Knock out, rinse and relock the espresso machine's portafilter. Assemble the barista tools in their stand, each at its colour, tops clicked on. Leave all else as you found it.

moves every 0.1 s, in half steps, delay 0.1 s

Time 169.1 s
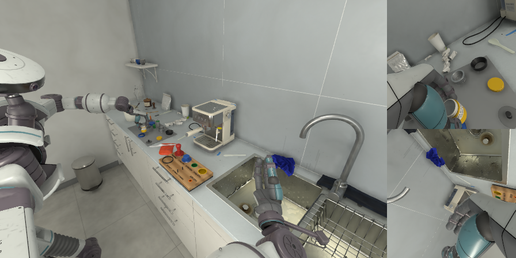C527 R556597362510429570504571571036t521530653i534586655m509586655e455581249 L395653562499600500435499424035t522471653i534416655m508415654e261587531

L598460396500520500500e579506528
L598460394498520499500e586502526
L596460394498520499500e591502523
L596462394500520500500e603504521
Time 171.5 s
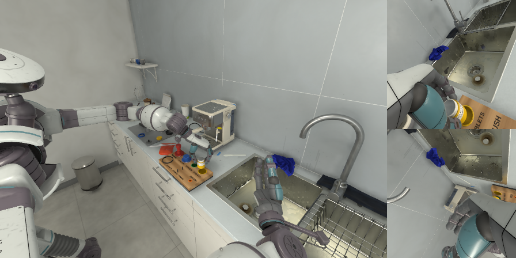C527 R556597362510429570504571571036t521530653i534586655m509586655e455581249 L505654441498600500400498493035t521471653i534415655m509415654e385600510

hold
L499504502499500497500
hold
hold
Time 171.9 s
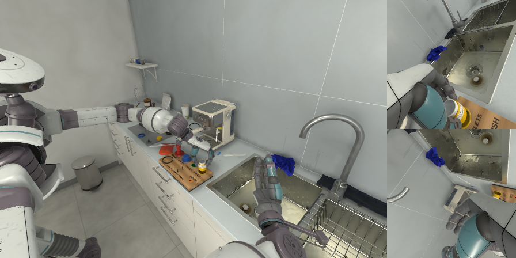C527 R556597362510429570504571571036t521530653i534586655m509586655e455581249 L505655441499600500400499493036t521471653i534415655m509415654e387601508

hold
hold
hold
hold
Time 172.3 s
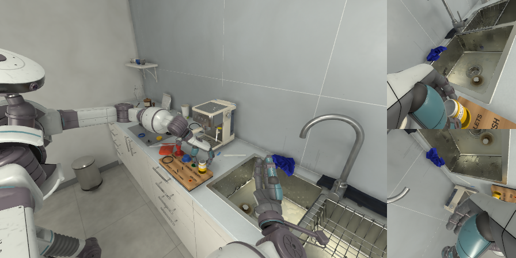C527 R556597362510429570504571571036t521530653i534586655m509586655e455581249 L505656441499600500400499493036t521471653i534415655m509415654e387602508

L500510500
L498520499503500499500
L497524501
L497520501
